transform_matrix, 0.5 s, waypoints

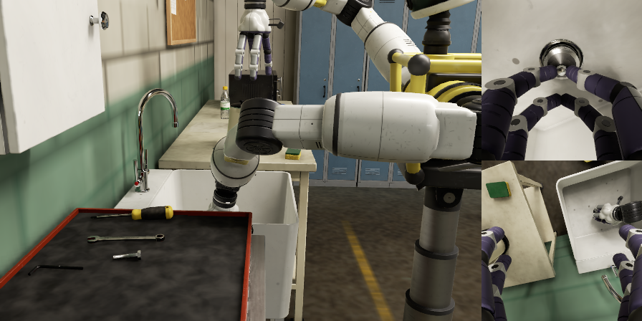R 654 -401 1264, 0 0 -100, 12 99 0, 202, tips 29 -117 235, 29 116 235, -29 116 235, -29 -116 235. L 758 -117 602, 22 -14 -97, 55 84 0, 13, tips 29 19 234, 29 -20 234, -29 -10 233, -29 9 233. Camera 370 1447 1414, 17 -95 -26, -98 -18 1
right matrix: -0.993 0.118 0.000 0.654 0.118 0.993 0.001 -0.401 0.000 0.001 -1.000 1.264; gripper: 0.202; thumb: 0.029 -0.117 0.235; index: 0.029 0.116 0.235; middle: -0.029 0.116 0.235; ring: -0.029 -0.116 0.235
left matrix: -0.810 0.545 0.217 0.758 0.526 0.838 -0.144 -0.117 -0.260 -0.002 -0.965 0.602; gripper: 0.013; thumb: 0.029 0.019 0.234; index: 0.029 -0.020 0.234; middle: -0.029 -0.010 0.233; ring: -0.029 0.009 0.233

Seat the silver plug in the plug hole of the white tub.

right matrix: -0.993 0.118 -0.001 0.654 0.118 0.993 0.001 -0.401 0.001 0.001 -1.000 1.263
left matrix: -0.810 0.545 0.216 0.758 0.526 0.838 -0.143 -0.118 -0.260 -0.002 -0.966 0.598; gripper: 0.000; thumb: 0.029 -0.008 0.222; index: 0.029 0.018 0.215; middle: -0.029 0.025 0.213; ring: -0.029 -0.028 0.213
